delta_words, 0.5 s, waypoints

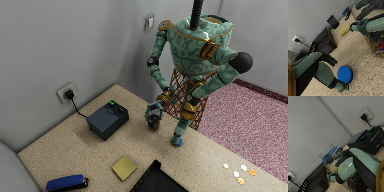R 36 596 447, 8 0 -100, -100 0 -8, 37, tips 13 17 103, 18 76 107, 4 57 105. L 137 665 388, 0 100 0, 46 0 89, 64, tips 12 -1 105, 17 -77 106, 3 -77 105. Camera 1615, -2 71 71, 100 2 0

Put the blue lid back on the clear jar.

R left 1 down 2 close 15t502533490i499486501m500490497 L right 1 down 27 open 1t500500500i500500500m500500500
